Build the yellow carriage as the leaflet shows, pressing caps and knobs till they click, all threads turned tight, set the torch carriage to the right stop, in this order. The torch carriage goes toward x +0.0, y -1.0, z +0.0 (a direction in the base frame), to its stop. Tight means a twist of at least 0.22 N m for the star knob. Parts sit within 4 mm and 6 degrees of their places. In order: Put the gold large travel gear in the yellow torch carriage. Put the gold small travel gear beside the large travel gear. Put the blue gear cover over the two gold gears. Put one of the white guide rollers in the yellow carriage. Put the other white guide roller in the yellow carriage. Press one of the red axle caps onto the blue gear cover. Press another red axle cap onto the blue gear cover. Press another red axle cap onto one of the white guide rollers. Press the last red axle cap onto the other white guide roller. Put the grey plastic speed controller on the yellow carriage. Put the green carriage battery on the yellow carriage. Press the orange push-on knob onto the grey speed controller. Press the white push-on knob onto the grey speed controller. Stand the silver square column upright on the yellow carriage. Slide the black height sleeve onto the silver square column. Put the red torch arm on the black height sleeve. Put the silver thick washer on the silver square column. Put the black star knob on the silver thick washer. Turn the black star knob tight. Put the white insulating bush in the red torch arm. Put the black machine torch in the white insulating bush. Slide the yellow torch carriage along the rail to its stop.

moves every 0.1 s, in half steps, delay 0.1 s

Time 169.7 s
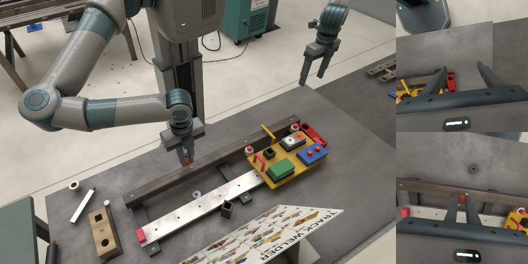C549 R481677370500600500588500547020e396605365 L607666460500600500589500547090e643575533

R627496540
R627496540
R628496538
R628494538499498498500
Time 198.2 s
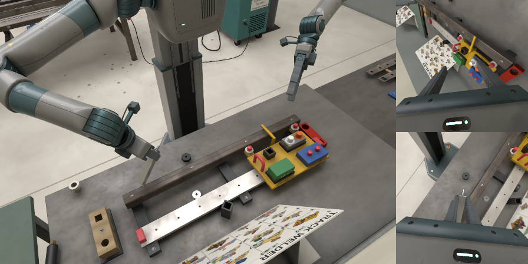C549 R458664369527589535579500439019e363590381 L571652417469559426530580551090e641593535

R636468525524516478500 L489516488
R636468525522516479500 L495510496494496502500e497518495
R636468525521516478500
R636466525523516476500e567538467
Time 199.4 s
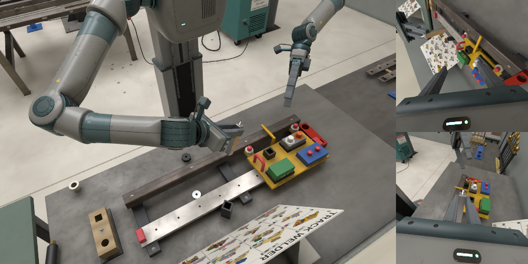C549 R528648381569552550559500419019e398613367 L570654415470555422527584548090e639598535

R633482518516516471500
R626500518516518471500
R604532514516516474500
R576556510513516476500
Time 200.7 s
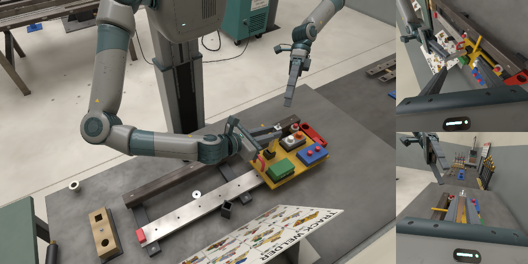C549 R555658385585526545547499412019e415636376 L570655415470554422527584548090e639598535

hold
R496498501
L496498501
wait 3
R494500502
R494502502503500500500
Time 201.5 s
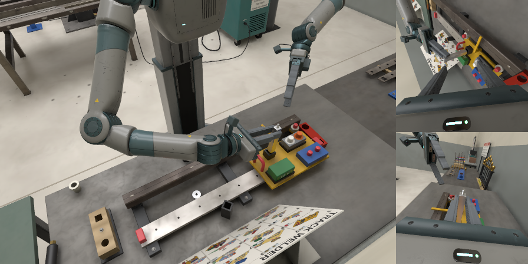C549 R555658384585526545547499412019e415636376 L570654415470554422527584548090e639598535

R494502502
R496504501
R497506502
R497510502
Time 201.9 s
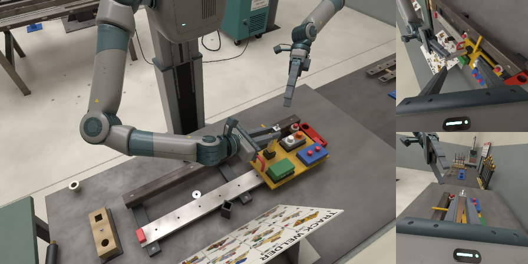C549 R555659384585526545547501412019e415637376 L570654415470554422527584548090e639598535

R498520501
R498528501
R498530501
R498528501
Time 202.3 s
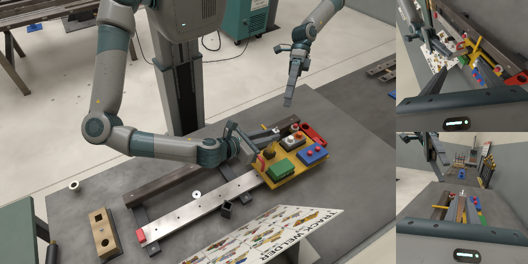C549 R554663384585526545547501412019e416639378 L570654415470554422527584548090e639598535

R498522501
R498514501
R498508501
hold
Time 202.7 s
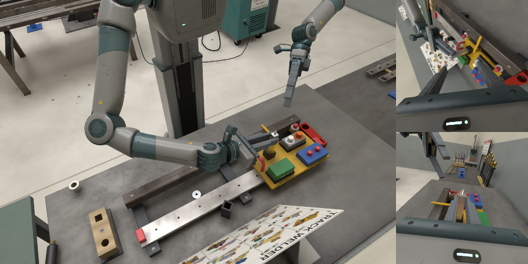C549 R555667384585526545547501412019e416640379 L570654415470554422527584548090e639598535

hold
R497502502498500501510
hold
hold
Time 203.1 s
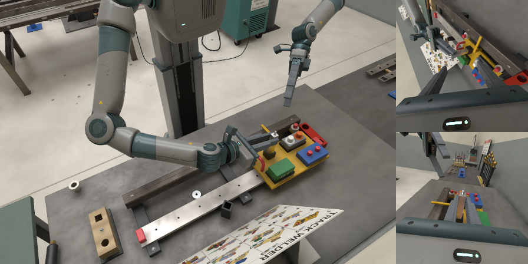C549 R554667385585527545547500412029e416640379 L570654415470554422527584548090e639598535

L498498501
R498494501
R498480501
R497462500500498503500
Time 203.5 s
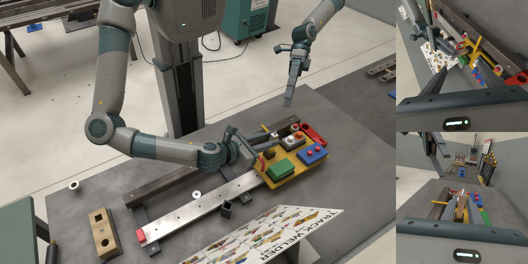C549 R555667385585527545547500412029e416640379 L570654415470554422527584548090e639598535

R491448494492492513500
R482446488486486525500
R467462472480482531500
R455486458478480535525
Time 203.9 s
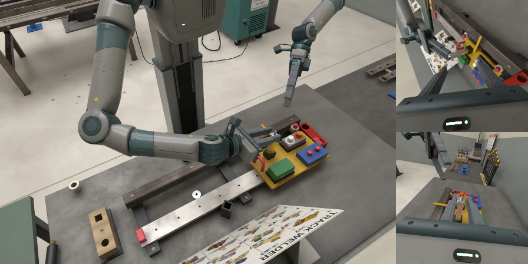C549 R552659383579539548552500415029e417629370 L570654415470554422527584548090e639598535

R448508448477478536500
R444522446476478535500
R444530442473478534500
R444534442473478534500e529440469
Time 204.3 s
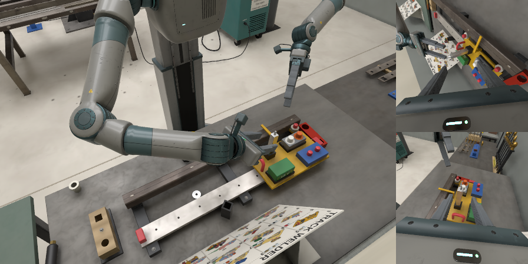C549 R544662373562560550562500422054e420617363 L570655415470554422527584548090e639598535

R444534442472478533500
R444534442471478531500
R445532441469480532500
R444532439468480530500
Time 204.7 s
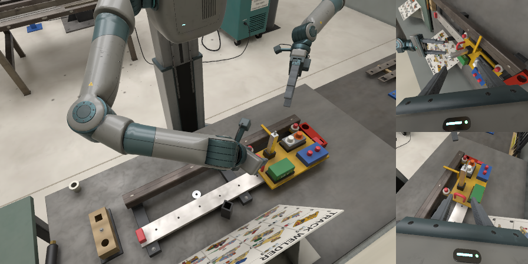C549 R536667364546576546571500430054e423610360 L570655415470554422527584548090e639598535

R444530439467480529500
R443532438467478529500
R445530436465478527500
R445528436466478524500
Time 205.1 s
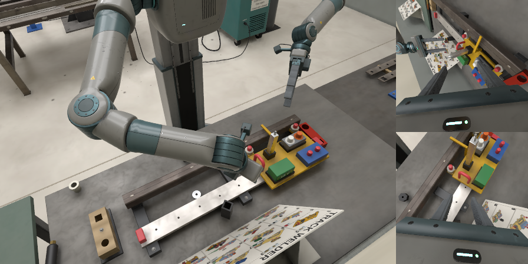C549 R526673354527590535579500439054e427603357 L570654415470554422527584548090e639598535

R446528435465480523500
R446528435463480524500
R449530438462480522500
R453534441464480521500
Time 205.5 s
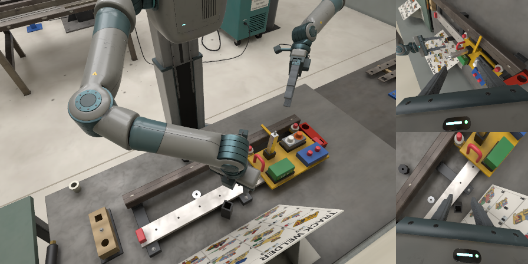C549 R516679341509599514587500450054e430598356 L570654415470554422527584548090e639598535

R463540455470484517500
R475542469478488511500
R487530485
hold
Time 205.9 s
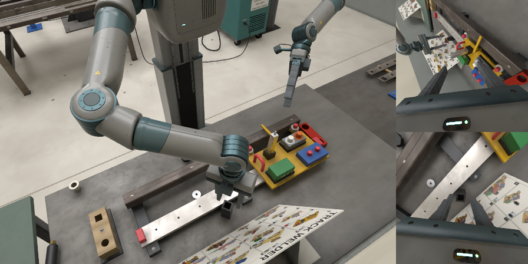C549 R512686334500600501591500458054e431599356 L570655415470554422527584548090e639598535

hold
R497500502
hold
hold
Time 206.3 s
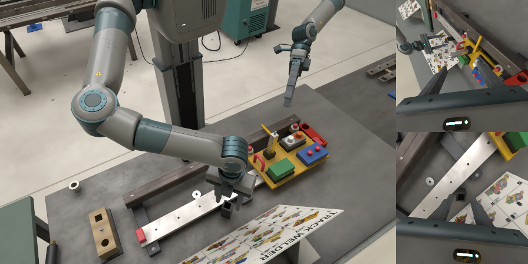C549 R512686334500600500591500458054e431599356 L570654415470554422527584548090e639598535

R497510502
R495522503501498502500
R493538505
R495544503
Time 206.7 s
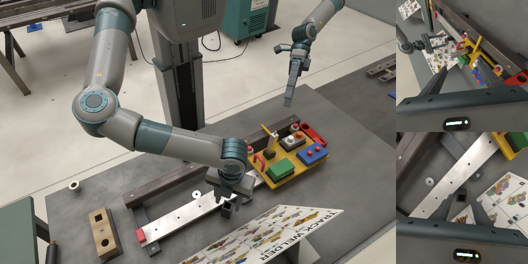C549 R511690335500600501591501458054e432601356 L570654415470554422527584548090e639598535

R497542502
R498534501
R500522503
R498514501
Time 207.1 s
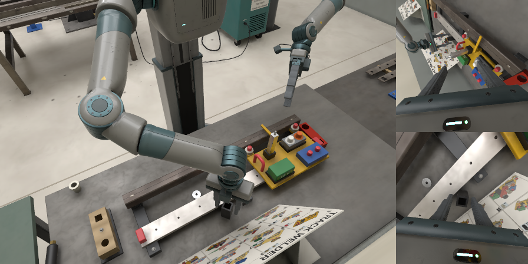C549 R511696335499600501591501459054e433604357 L570654415470554422527584548090e639598535

hold
hold
hold
R498498501497500500460
R498498501497500500460
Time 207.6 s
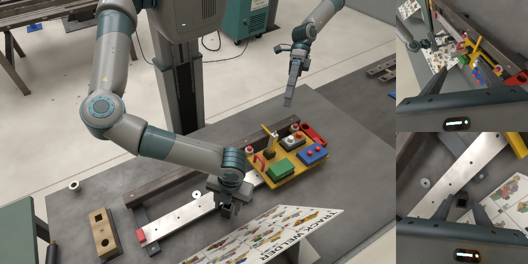C549 R511697335499600501591501459054e433605358 L570654415470554422527584548090e639598535

R498498501500500500460
hold
hold
hold
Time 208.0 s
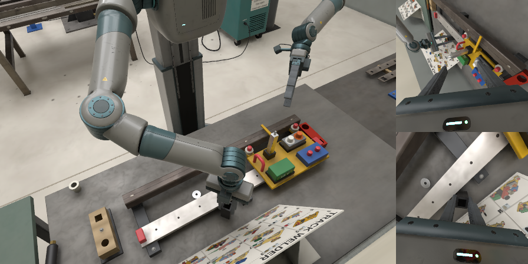C549 R511697335499600500591501459031e433605358 L570654415470554422527584548090e639598535

R498484501 L513504508513500493500
R500466503499496498500 L528508515525500490500
R501440504499488498500 L540510521537500486500
R505420511500480500500 L545512525541500485500
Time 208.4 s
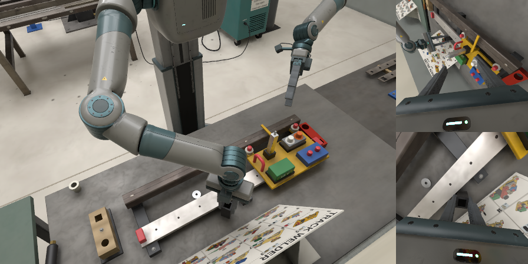C549 R511694335500600500591500460031e432602357 L573656417472562426530578555090e641593532

R516402523500472500500 L547512528544500483500
R530392538501466502500e517438486 L548512529544500483500
R544396555501462502500e531444488 L549510531544500483500
R557406570501460502500 L548508529544502483500
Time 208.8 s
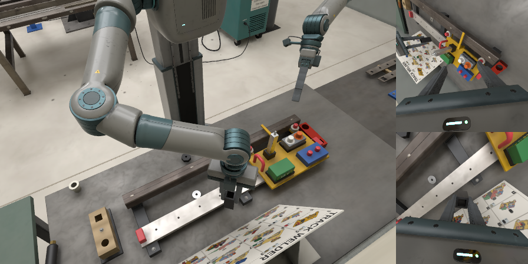C549 R515678339500600500597500475031e433593355 L582658421479580444536559572090e643584526

R567418580501460502500 L549508531544502483500
R572426586500460500500 L548508529543500481500e503466439
R574432587500462500500 L549508531543500481500e499470434
R574434590500462500500 L549508531543500481500e498470432
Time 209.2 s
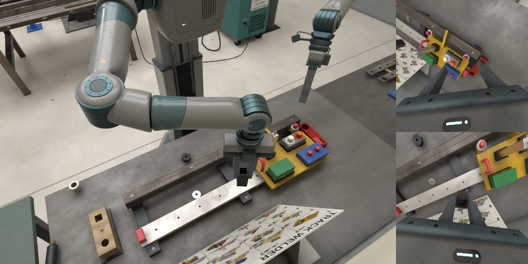C549 R525665350500600500600500496031e440588354 L589659425486592464540538583090e643580520

R574436590500462500500 L547510531544500483500
R574434590502460499500 L543514529543500484500
R576434589502460499500 L534524523534500486500
R573436588503462500500 L522530516525500490500
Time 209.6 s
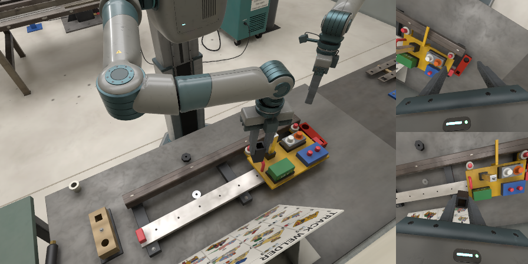C549 R538654365500600499598501519031e453583355 L598662430495599489543512589090e643576509

R571440585500464500500 L510524510514500492500
R563450578500466500500
R546478558500476500500
R527504537500484500500
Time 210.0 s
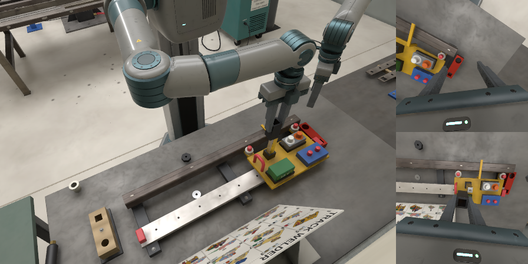C549 R552644381500600499591501542031e471577359 L601666433500600500543500590090e642577503

R511516519
hold
hold
hold
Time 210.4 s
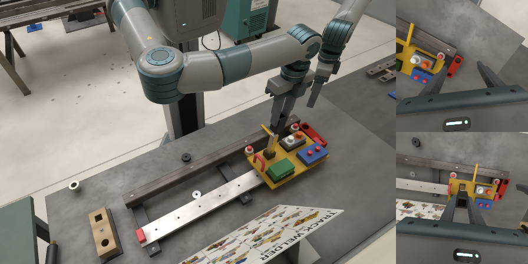C549 R554646384499600500589501547031e473578360 L601666432500600500543500590090e642577503

hold
R497500502 L498498501
R496502501
R494504502
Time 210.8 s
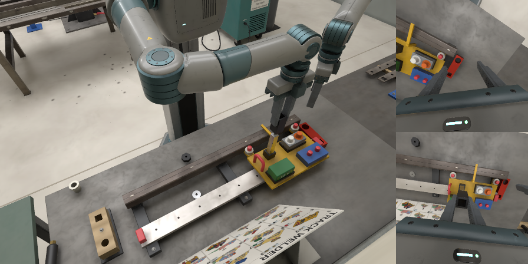C549 R554646385499600499588501547031e473578360 L601666433500600500543500590090e642577503

R496504501
R496506501
R497508500
R498512501
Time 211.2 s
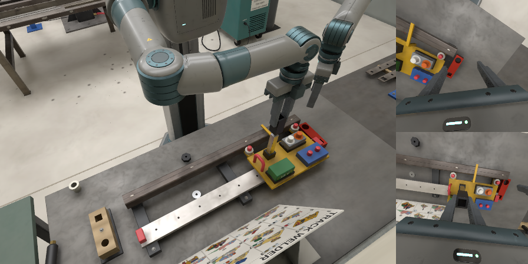C549 R554647385499600500588501547031e473579360 L601666432500600500543500590090e642577503

R498516501
R497518502
R496518501
R496516501
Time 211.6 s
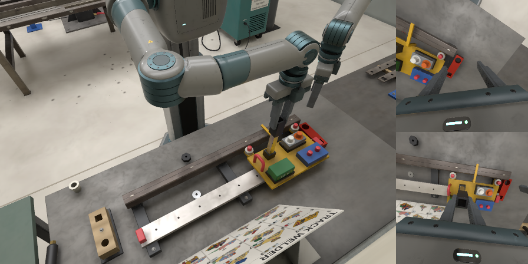C549 R554650385499600499589501547031e473580360 L601666432500600500543500590090e642577503

R496516501
R496522501
R498532501
R498544501
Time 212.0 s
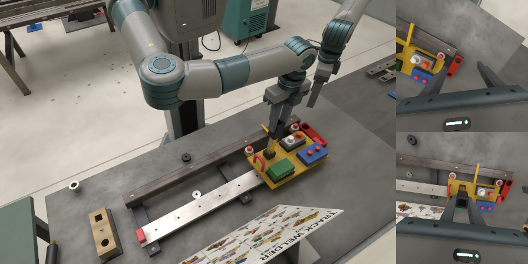C549 R554654385499600499589501547031e473583360 L601666432500600500543500590090e642577503

R498554501
R497566502
R496574501
R497570502
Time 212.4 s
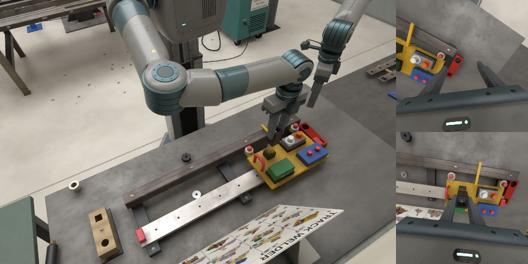C549 R554664384499600500589501547031e473588361 L601666432500600500543500590090e642577503

R497558500
R498538501
R497526502
R497514502
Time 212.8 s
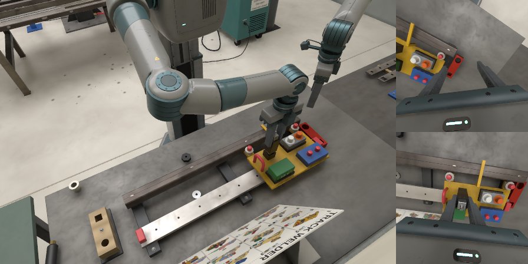C549 R554674384499600500589501547031e473594363 L601666432500600500543500590090e642577503

R497510502
hold
hold
hold
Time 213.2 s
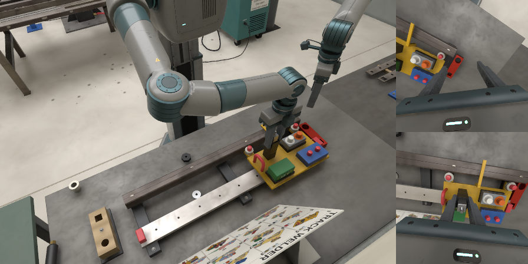C549 R554675385499600499589501547031e473595363 L601666432500600500543500590090e642577503

R497500500502500499510
hold
hold
hold
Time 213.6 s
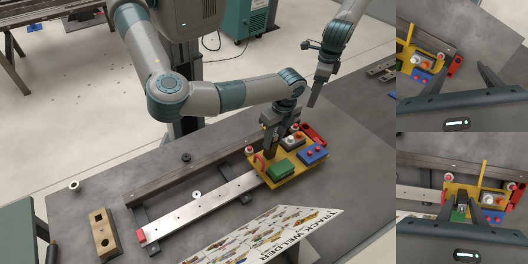C549 R554676384500600500589500547041e473596363 L601666432500600500543500590090e642577503

R497488502 L499504496500506500460
R497472502 L502518486500516500460
R496446501 L507536475500528500462
R494422499 L510550466500538500500
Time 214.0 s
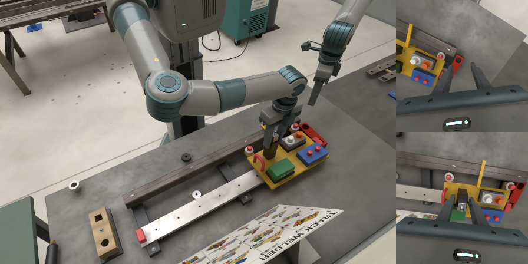C549 R554672385500600500588500547041e472594362 L602669430500600500550500586045e642578501

R485402496 L514556461500544500500
R469388495 L514558458499546498500
R443396489 L514560458497546500500e487526458
R414422483 L513560459497546500500e485526454
